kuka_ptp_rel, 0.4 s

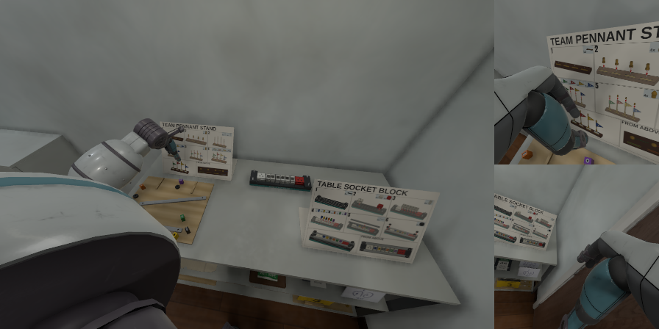R joints -56 51 129 138 117 -101 15, 150 -499 588, 0 0 -100, 100 0 0, 119, tips 21 -14 152, 30 130 154, 6 130 154. L joints -18 52 36 118 29 -84 73, 441 695 185, 17 -7 -98, -36 -93 0, 14, tips 22 -33 153, 23 -82 155, 8 -54 93. Torso joints 548. Base. Head 34 44. Camera 123 46 731, 59 40 -70, 56 -83 0

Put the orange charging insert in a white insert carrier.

R: PTP_REL {A1 0.04, A2 0.00, A3 0.13, A4 -0.04, A5 0.08, A6 -0.03, A7 0.00}
L: PTP_REL {A1 -7.58, A2 -9.00, A3 9.91, A4 -2.22, A5 -1.23, A6 6.53, A7 -3.60}
